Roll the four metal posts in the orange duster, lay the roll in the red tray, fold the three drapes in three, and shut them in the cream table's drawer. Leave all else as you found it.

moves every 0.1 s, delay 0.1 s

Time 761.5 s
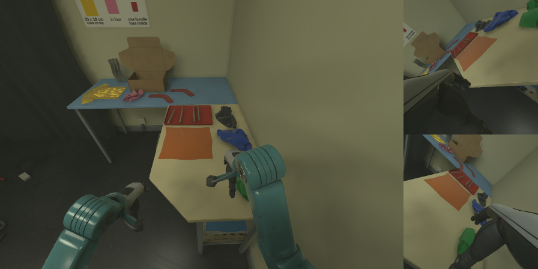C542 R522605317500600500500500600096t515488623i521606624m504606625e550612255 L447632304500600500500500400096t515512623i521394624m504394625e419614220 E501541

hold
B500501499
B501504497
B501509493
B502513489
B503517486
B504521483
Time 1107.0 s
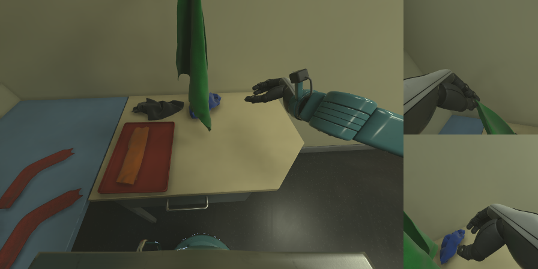C552 R538568342430553548557500582041t516519625i521574625m504575625e623558269 L492500359489588547565542436000t514454624i523449626m504456623e453492287 E500552

hold
hold
hold
hold
hold
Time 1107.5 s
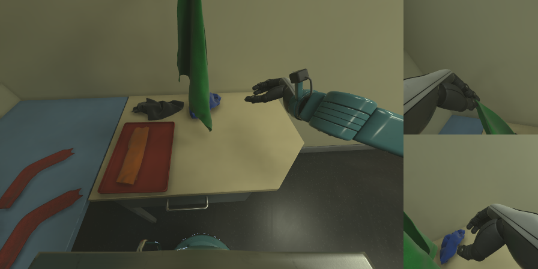C552 R538568342430553548557500582041t516519625i521574625m504575625e623558269 L492500359489588547565542436000t514454624i523449626m504456623e453492287 E500552

hold
hold
hold
hold
hold
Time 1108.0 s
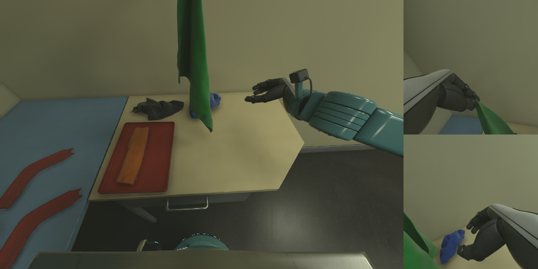C552 R538568342430553548557500582041t516519625i521574625m504575625e623558269 L492500359489588547565542436000t514454624i523449626m504456623e453492287 E500552

hold
hold
hold
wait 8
R499500500t500505500i500495500m500495500
R496500499501501501500t500509498i500495499m500498499 L500501501500499499500
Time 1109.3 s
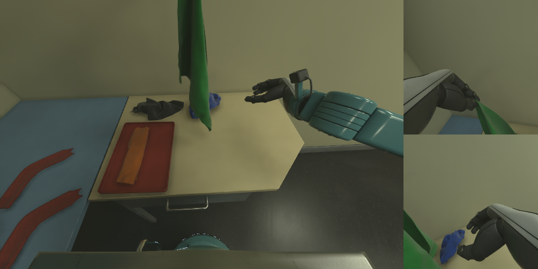C552 R538568342430553548557500582039t516520625i521574626m504574625e623558269 L492500359489588547565542436000t514454624i523449626m504456623e453492288 E500552

R492501497501503501500t500504500i500498500m500498500 L501501502
R489502496501504502500t500503500i500498500m500499500 L501502503500498500500
R485502495502505503500t500510498i500493499m500495499 L501502504501497500500
R482502494503506503500t499500500i500499500m500499500 L502503505501497500500
R480502494503507503500m500499500e476516520 L502503506500497500500
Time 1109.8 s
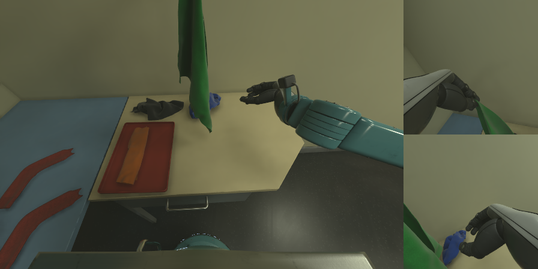C552 R532568340432548555563500578022t515530623i521566625m504569625e616564275 L493501361487588547567542439000t514454624i523449626m504456623e456494288 E500552

R479502494503508503500t500494501e473516521 L501503506500496500500
R478502494503508503500e469517521 L502503505500496500500
R478503495503508503500e467517519 L502503504501497500500
R478503496503507503500 L501502504501497500500
R477502498503507502500 L501502504500497500500
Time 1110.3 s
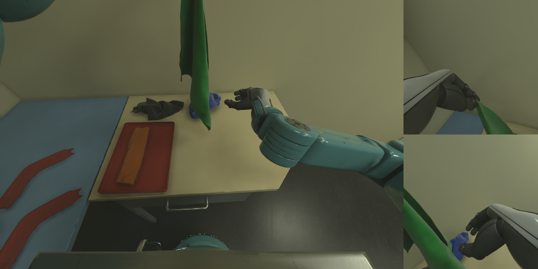C552 R521569337438541567573500568030t515524624i521569625m504570625e600573285 L494503363485587546571542444000t514454624i523449626m504456623e462496288 E500552

R476503500503507502500e461518513 L502503503500498500500
R475503501502507502500e458521509 L502503502500498500500
R475503502502507501500e458522504 L501502501500498500500
R475502502502507501500e458520500 L501501501500498500500
R475502502502507502500e459518498 L501502501500498500500
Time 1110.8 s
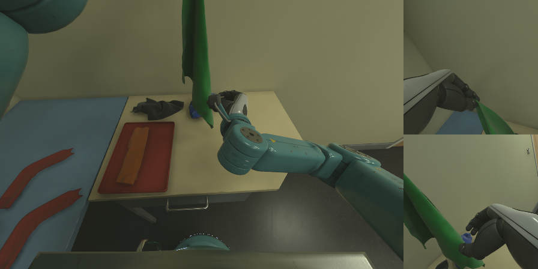C552 R508571338446537576582499558030t515524624i521569625m504570625e578583289 L494504364483588545573542446000t514454624i523449626m504456623e466497287 E500552

R476503502503507502500e460516496 L501502501500497500500
R477503503503507501500e462515494 L501502501
R478502502502506501500e464513492 L502502501501498500500
R481502502502505501500e470509493 L501502501501498500500
R484502501502504501500e477506494
